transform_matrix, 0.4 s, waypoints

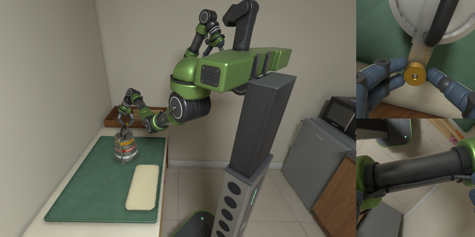R 276 -198 1513, 0 0 -100, 100 0 0, 126, tips 0 -75 146, 12 74 147, -12 74 147. L 742 137 1043, -1 -1 -100, 54 84 -2, 24, tips 0 22 145, 12 -19 147, -12 -20 146. Base. Camera -289 667 1697, 61 -63 -48, -71 -70 3
right matrix: 0.000 1.000 -0.003 0.276 1.000 0.000 0.000 -0.198 0.000 -0.003 -1.000 1.513; gripper: 0.126; thumb: 0.000 -0.075 0.146; index: 0.012 0.074 0.147; middle: -0.012 0.074 0.147
left matrix: -0.842 0.540 -0.009 0.742 0.540 0.841 -0.014 0.137 0.000 -0.017 -1.000 1.043; gripper: 0.024; thumb: 0.000 0.022 0.145; index: 0.012 -0.019 0.147; middle: -0.012 -0.020 0.146
base: 0.000 0.000 0.000

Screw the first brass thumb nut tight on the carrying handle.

left matrix: -0.982 -0.189 -0.003 0.743 -0.189 0.982 -0.004 0.138 0.004 -0.003 -1.000 1.044; gripper: 0.025; thumb: 0.000 0.021 0.145; index: 0.012 -0.020 0.147
